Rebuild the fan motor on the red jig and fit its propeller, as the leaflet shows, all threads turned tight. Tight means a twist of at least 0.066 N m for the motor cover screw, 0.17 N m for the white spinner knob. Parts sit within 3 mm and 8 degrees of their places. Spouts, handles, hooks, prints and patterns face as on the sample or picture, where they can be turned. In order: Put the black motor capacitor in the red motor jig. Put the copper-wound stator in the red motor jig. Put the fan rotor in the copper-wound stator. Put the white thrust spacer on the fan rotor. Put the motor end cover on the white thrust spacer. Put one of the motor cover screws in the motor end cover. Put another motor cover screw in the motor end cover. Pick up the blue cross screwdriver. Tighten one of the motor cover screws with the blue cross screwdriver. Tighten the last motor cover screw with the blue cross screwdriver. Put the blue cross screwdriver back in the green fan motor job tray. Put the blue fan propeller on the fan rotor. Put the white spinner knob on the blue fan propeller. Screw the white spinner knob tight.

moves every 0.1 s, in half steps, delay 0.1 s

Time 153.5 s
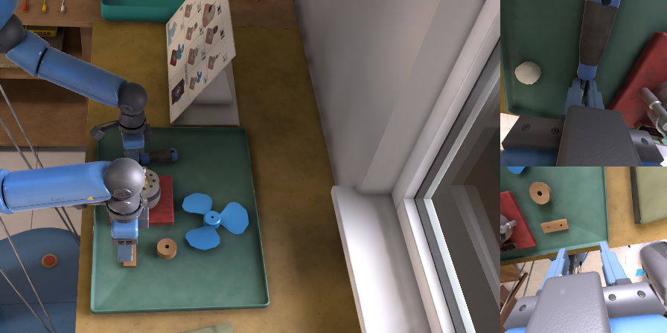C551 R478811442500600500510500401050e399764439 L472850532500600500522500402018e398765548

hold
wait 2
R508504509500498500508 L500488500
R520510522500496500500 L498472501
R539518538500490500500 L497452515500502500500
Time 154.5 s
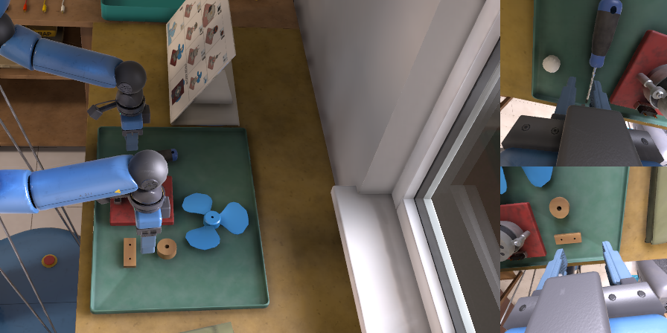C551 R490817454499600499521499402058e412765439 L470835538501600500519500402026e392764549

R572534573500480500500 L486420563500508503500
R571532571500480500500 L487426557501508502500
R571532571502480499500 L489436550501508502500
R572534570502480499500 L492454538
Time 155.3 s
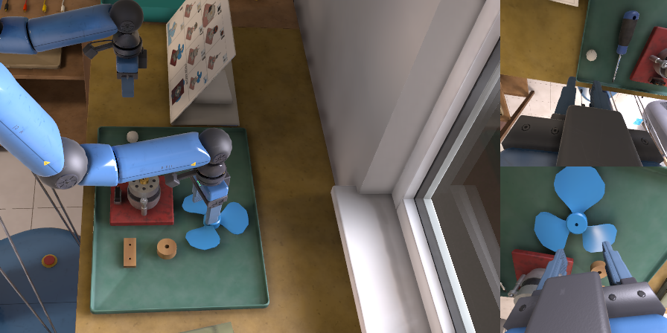C551 R521832486499600499550500413058e450757455 L467811557500600499510499401026e388764544

R513524513
R501516502
hold
hold
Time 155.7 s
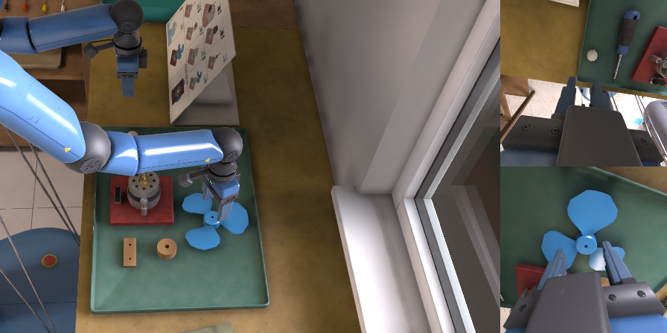C551 R526838491500600500554500416058e458753459 L467811557500600500510500401026e389764544

hold
R502508499
R504518499
R504532499
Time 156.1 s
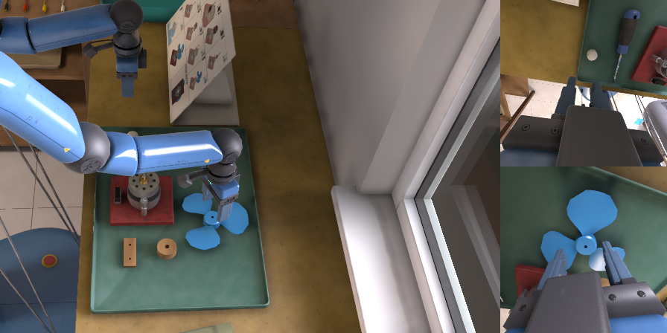C551 R526838491500600500554500416058e458752459 L467811557500600500510500401026e389764544

R503540497
R503532497
R502520499
hold
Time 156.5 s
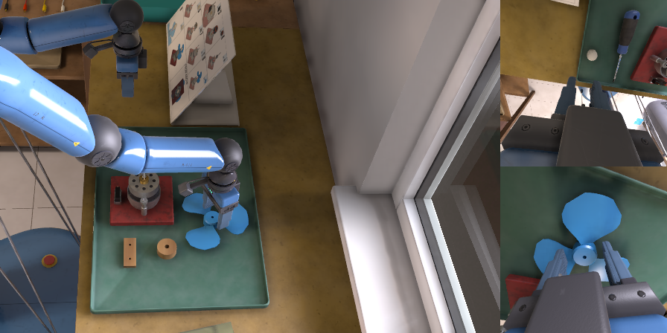C551 R527846490500600500554500416058e463749461 L467811557500600500510500401026e389764544

hold
hold
hold
R500500500500500500474
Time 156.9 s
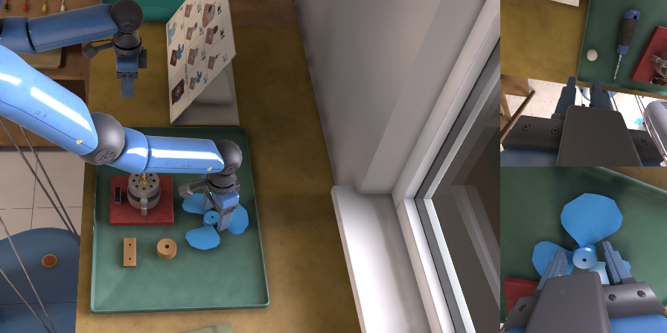C551 R527847490500600500554500416058e464748462 L467811557500600500510500401026e389764544

hold
hold
hold
hold
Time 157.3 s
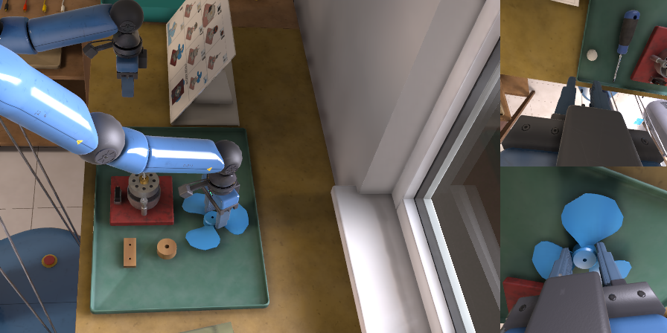C551 R527847490500600500554500416041e464748462 L467811557500600500510500401026e389764544

hold
R500496500
R500486500
R500470500
R498444501
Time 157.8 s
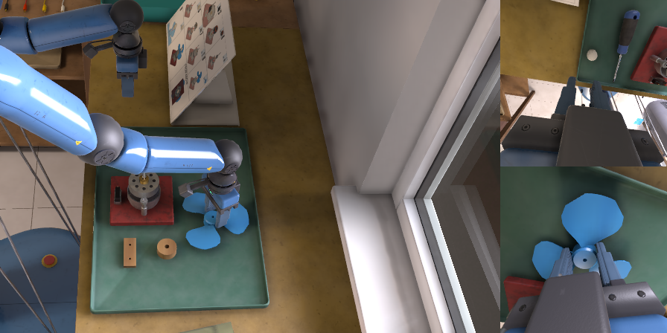C551 R527846490500600500554500416040e463749461 L467811557500600500510500401026e389764544

R494420502
R478408505500496500500
R459408510498490501500
R435422519500476503500
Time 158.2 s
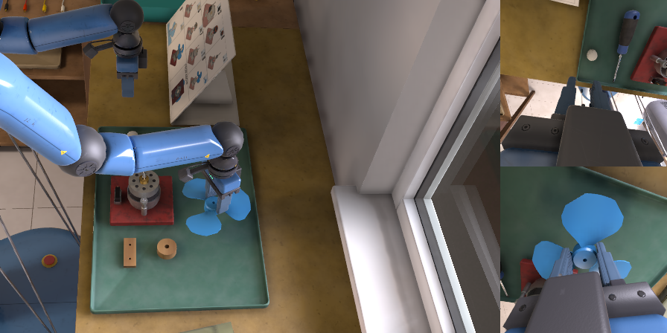C551 R525830491501600500555500416040e454755458 L467811557500600500510500401026e389764544

R416438524501464502500
R408452526500462500500
R405456526498462501500
R403456527500462503500
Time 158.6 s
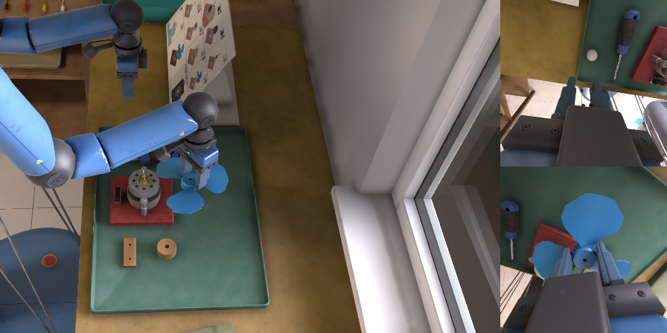C551 R509815496501600500572500431040e440761454 L467811557500600500510500401026e389764544

R406460527500464503500
R415478525498468501500
R430498521500474500500
R460514512501484502500
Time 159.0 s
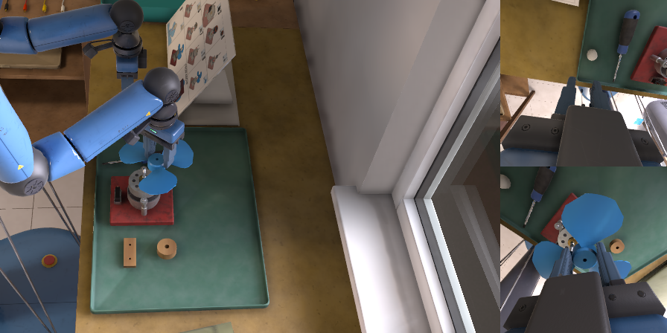C551 R489807501500600500588499452040e429764451 L467811557500600500510500401026e389764544

R487524503
R498518501
hold
hold
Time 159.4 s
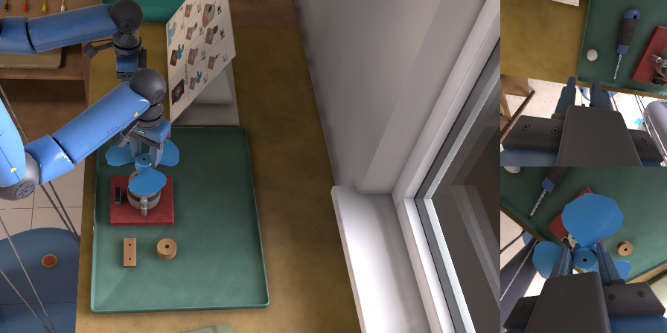C551 R483811503500600500591500458040e426764449 L467811557500600500510500401026e389764544

hold
hold
hold
R500502497
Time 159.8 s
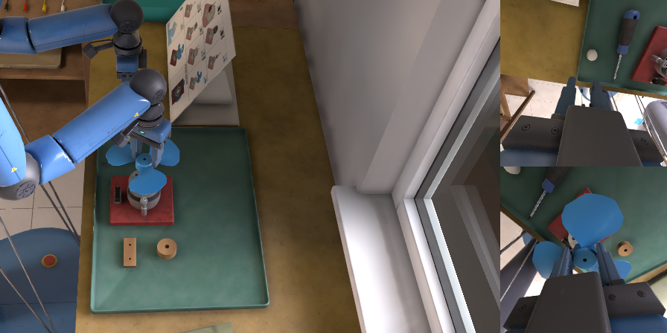C551 R483811503500600500591500458040e426764449 L467811557500600500510500401026e389764544

R499506496
R497510497500502500500
R499510498
R500510500
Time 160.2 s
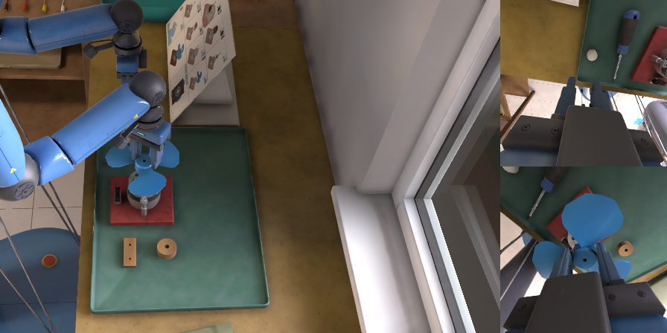C551 R483812502500600500591500458040e425764449 L467811557500600500510500401026e389764544

R500510500
R499510498
R499510498
R500510500
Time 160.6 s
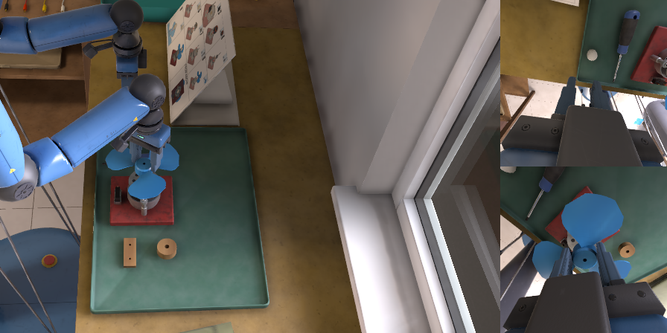C551 R483814502500600500591500457040e425764448 L467811557500600500510500401026e389764544

R500510500
R500510500
R500510500
R500510500
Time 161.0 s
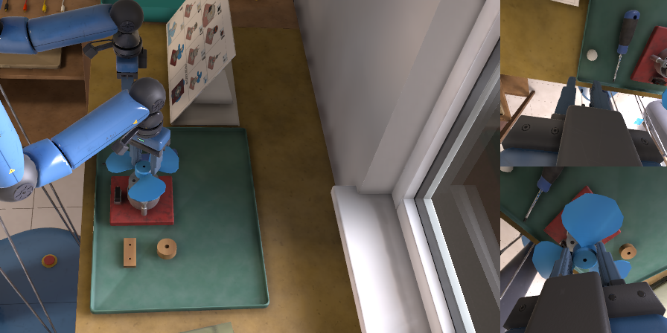C551 R483817502500600500591500457040e425764448 L467811557500600500510500401026e389764544

R498510501
R498510501
R499510498
R499510498
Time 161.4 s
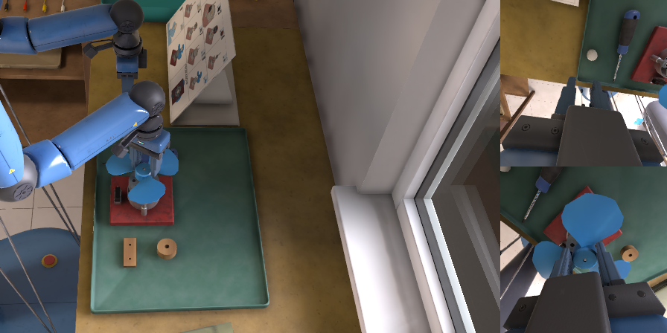C551 R483819502500600500591500457040e425764448 L467811557500600500510500401026e389764544

R500510500
R500508500
R500504500
hold
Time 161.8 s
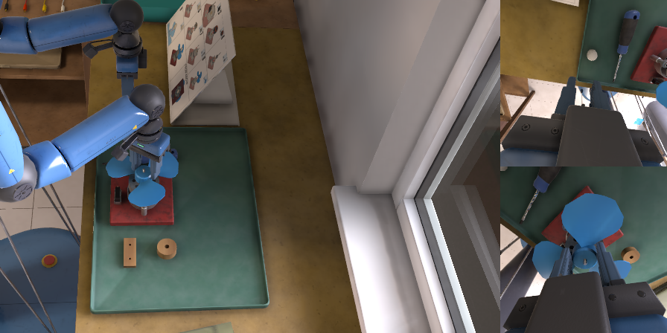C551 R483821502500600500591500457040e425764448 L467811557500600500510500401026e389764544

hold
R500500500
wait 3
R500500500500500500510
R500500500500500500509
hold
hold
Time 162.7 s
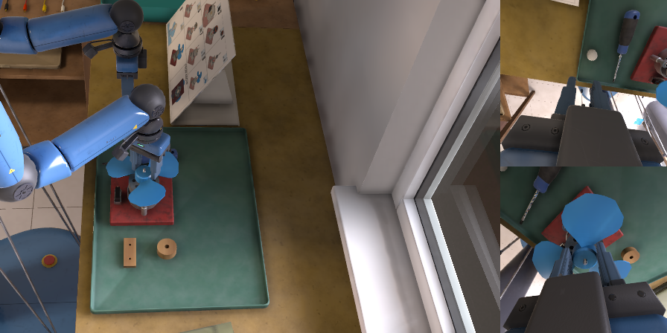C551 R483821502500600500591500457041e425764448 L467811557500600500510500401026e389764544

hold
hold
hold
hold
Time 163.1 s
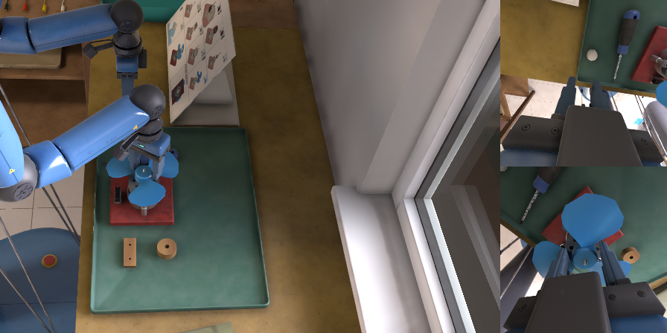C551 R483821502500600500591500457049e425764448 L467811557500600500510500401026e389764544

hold
hold
R499490498 L502504499500488500525
R498480494500502500500 L502512496500472500500
R497472477500510500500 L503524495500450500500
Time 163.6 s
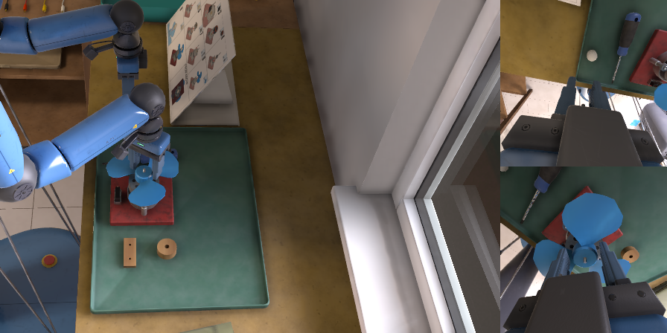C551 R483820502500600500590500457049e425764448 L467812557500600500517500401026e389764544

R496470454500522500500 L502534493500428500500
R495478430500534500500 L504538492500412500500
R492488411500544500500 L504542489500402500500
R492492404500548500500 L506544488500398500500
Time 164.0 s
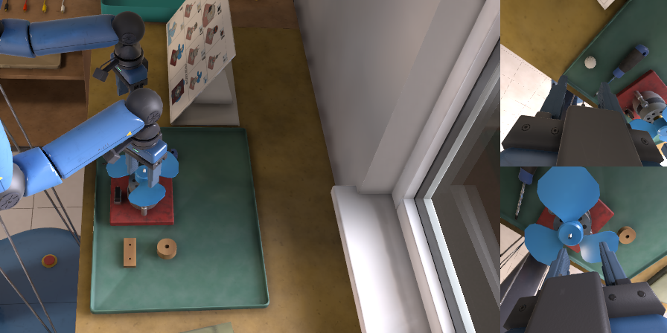C551 R482815490500600501580500440049e420765443 L468820555500600500568500427051e388764545

R492494404498548501500 L505544491500400500500
R492494404497548500500 L505544491500400500500
R492492404497548500500 L505544491500400500500
R492492404497546500500 L505540493500408500500
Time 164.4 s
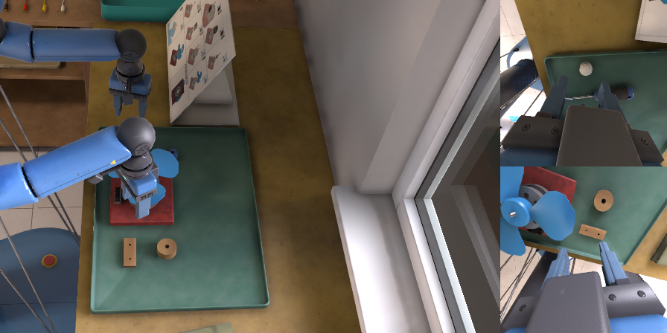C551 R480813469500600500552500415049e409765437 L469830553500600500600500495051e390764546

R493492405499546498500 L503534495500422500500
R493494413500544500500 L502530496500454500500
R494496423498538501500 L500526497
R497496446497526500500 L500516500
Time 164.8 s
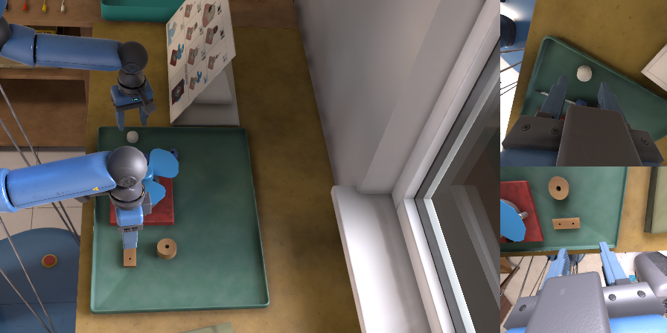C551 R478811449500600501521501402049e401764437 L470837552499600500591501541051e391764546

R499496467497516500500
R500498484
R501500494500502500500
hold
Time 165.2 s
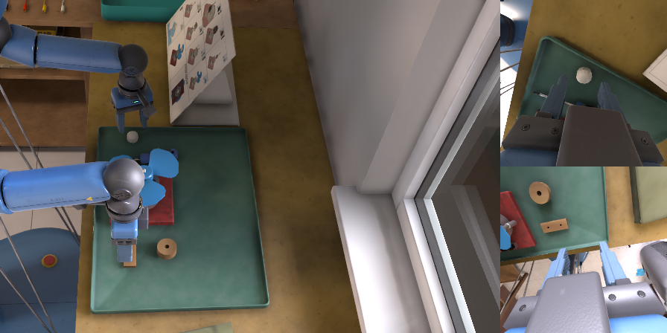C551 R478811442500600500510500401049e399764439 L470839552499600500591501541051e392764546

hold
L502510499
L502524499
L502538499
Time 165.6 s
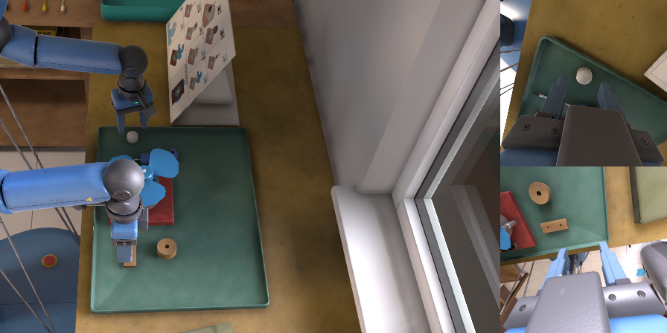C551 R478811442500600500510500400049e399764439 L470841552499600500591501541051e392764546

L502546499
L500538500
L500524500
L500512500
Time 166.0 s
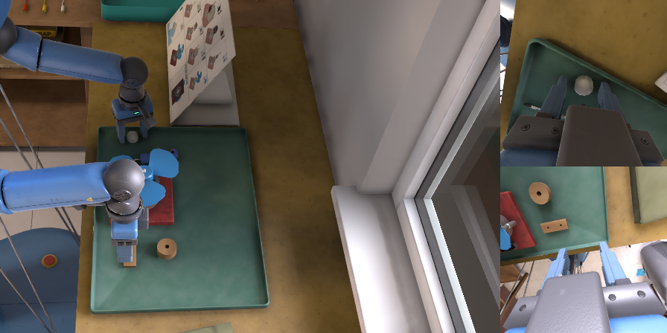C551 R478811442500600500510500400049e399764439 L470849552499600500591501541051e395765546

hold
hold
hold
R500500500500500500460 L500498500502500499469
R500500500500500500460
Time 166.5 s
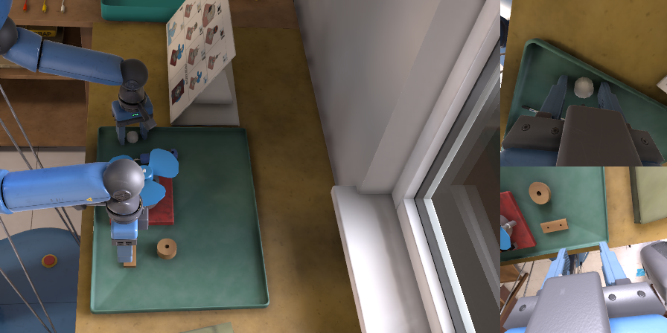C551 R478811442500600500510500400049e399764439 L470850552499600500591501541051e395765546

R498500501500500500460 L500500500
R498500501500500500460
R500500500500500500467
hold
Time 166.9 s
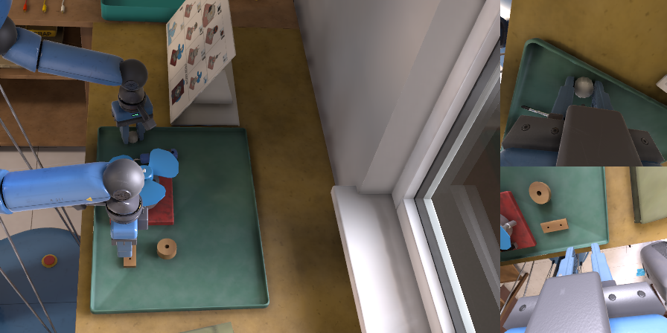C551 R478811442500600500510500400018e399764439 L470850552500600501591500541029e395765546

hold
hold
R498500507502496496500 L500494500
R494502518507488487500 L500482500
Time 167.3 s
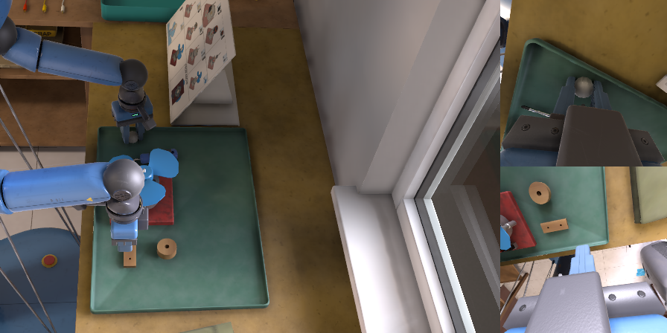C551 R478811442500600500510500400000e399764439 L470850552500600500591500541028e395765546

R487506539514474473500 L499462498
R478510564524458457500 L499440496
R467510583533446445500 L502430483500496500500
R463506591536442440500 L508432462498492501500
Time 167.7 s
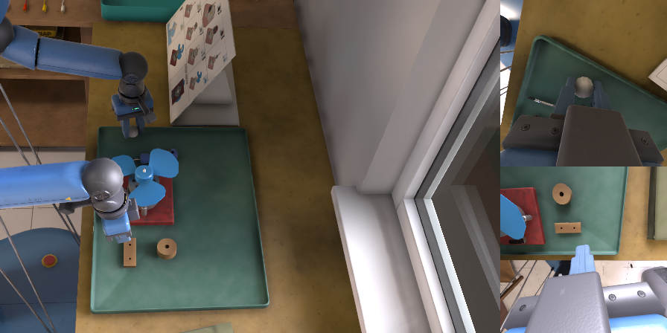C551 R476813451518598513530507405000e385760438 L470842551500600501591500541028e392764546

R465504587535444441500 L512442449498490501500
R474504575532450448500 L516456443500488500500
R480506565529456453500 L516466443498488501500
R489510560523464461500 L516470443498488501500
